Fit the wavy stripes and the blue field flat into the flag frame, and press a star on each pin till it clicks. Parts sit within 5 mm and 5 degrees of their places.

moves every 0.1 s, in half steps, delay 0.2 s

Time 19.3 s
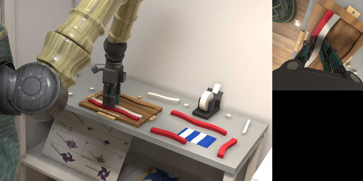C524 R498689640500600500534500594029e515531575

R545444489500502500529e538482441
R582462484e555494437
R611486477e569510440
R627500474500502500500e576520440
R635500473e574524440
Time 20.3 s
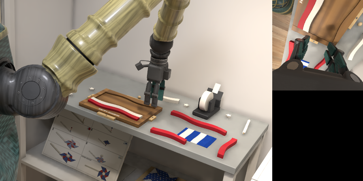C524 R543678632500600500537500593058e543535546

R634500471499504498500e549538454
R625500474e541536461
R609502478499502498500e534536470
R580510485e524528485
R548520491e516522498
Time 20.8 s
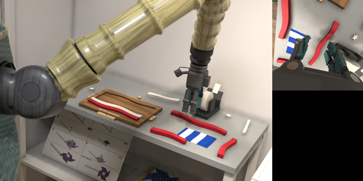C524 R578678624499600500539500592058e558546532

R520524497e509516507
R504522499
hold
R496500501
hold
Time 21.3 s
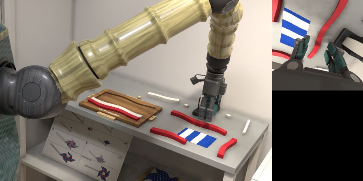C524 R591683622499600500540500592058e563552531

hold
hold
hold
hold
R497498499
